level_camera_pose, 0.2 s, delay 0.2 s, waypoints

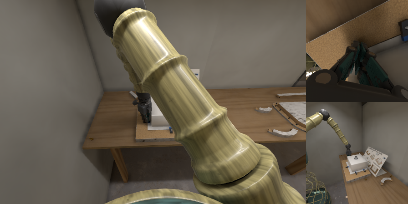R -52 688 610, 1 100 0, 63 -1 77, 3. Base. Head -19 41. Camera 1608, 0 66 75, 100 0 0
R487672402501600500563499577003 B500500500 E500500

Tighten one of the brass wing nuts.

R486672403501600500563499578017 B500500501 E502503
